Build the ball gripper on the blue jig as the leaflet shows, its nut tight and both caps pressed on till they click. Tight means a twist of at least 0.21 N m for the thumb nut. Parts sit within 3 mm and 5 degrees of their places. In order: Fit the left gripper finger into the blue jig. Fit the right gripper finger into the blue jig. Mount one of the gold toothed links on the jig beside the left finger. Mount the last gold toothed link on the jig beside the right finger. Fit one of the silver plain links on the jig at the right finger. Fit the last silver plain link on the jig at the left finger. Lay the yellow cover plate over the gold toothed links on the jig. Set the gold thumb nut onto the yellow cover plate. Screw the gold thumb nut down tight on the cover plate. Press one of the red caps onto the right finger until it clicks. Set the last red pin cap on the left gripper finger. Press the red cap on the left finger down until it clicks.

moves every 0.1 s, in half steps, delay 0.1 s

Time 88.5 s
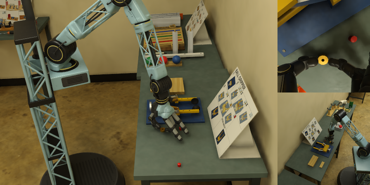C531 R512774605500600500581500441024t500474658i530625657m500521660r470622660e477600640

Rt500500499m500499500
Rt500504499i500497502m500496498r500501499
Ri500495504m500497498r500500499
R500498500t500505499i500495504m500496498r500499500
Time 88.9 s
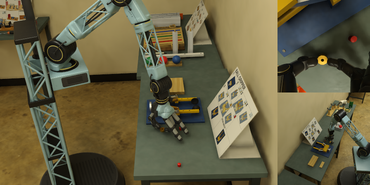C531 R512774605500600500581500441022t500473658i530623658m500519660r470621660e477600640

R500486500
R500474500500498500500i500497503m500496499r500502498
R500468500500490500500t500504499i500497503m500494498
R500470500500478500500t500505498i500496503m500493497r500504497
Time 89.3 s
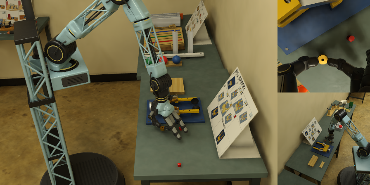C531 R512770605500600500582500443021t500474658i530619662m500519660r470616665e476597641

R499470502500462500500i500496503m500492497r500503497
R499468504500448500500t500506497i500496503m500491496r500502498
R500464506500440500500
R498464506500438500500t500507497i500497502m500489495r500495503
